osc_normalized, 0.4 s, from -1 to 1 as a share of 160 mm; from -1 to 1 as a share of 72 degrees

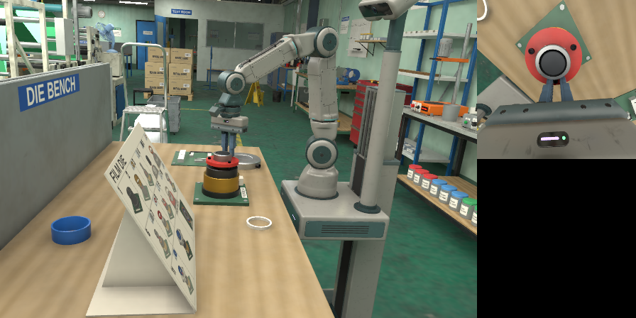R 410 130 134, -1 0 -100, 86 -52 -1, 13. Base. Camera 501 1351 471, -10 -96 -28, -99 9 6

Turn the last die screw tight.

[-0.021, -0.002, -0.001, 0.000, 0.000, 0.000, 0.77, 0.002, 0.000, -0.001]
